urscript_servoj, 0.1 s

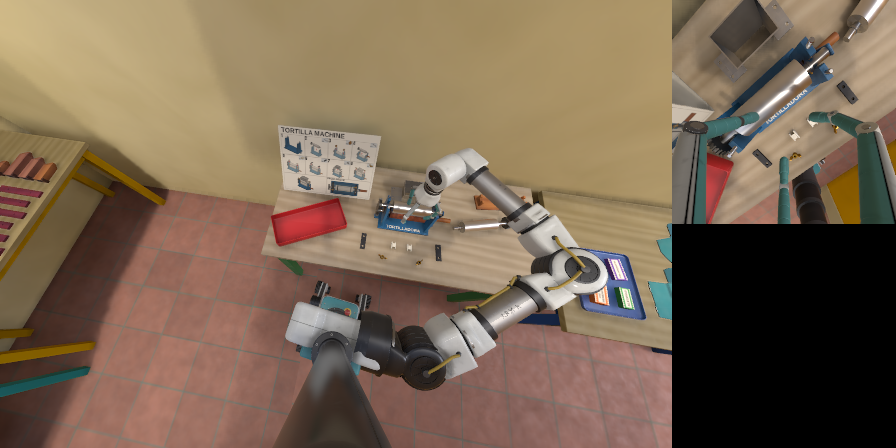R joints 116 47 -110 98 -76 85 21, 519 -183 187, 0 -1 -100, -89 -45 1, 86, tips 0 -50 200, 43 25 200, -43 25 199. Torso joints 318. Base. Camera 83 8 1018, 34 11 -93, 28 -96 -1
servoj([2.0198, 0.8238, -1.9162, 1.7162, -1.3258, 1.4904, 0.3730])
rq_move(129)
set_thumb([0.000, -0.050, 0.200])
set_index([0.043, 0.025, 0.200])
set_middle([-0.043, 0.025, 0.199])
set_torso([0.318])
set_base([0.000, 0.000, 0.0000])

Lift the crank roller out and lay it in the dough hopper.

servoj([1.9879, 0.7847, -1.9336, 1.6012, -1.3312, 1.4613, 0.5825])
rq_move(128)
set_base([0.000, 0.000, 0.0003])
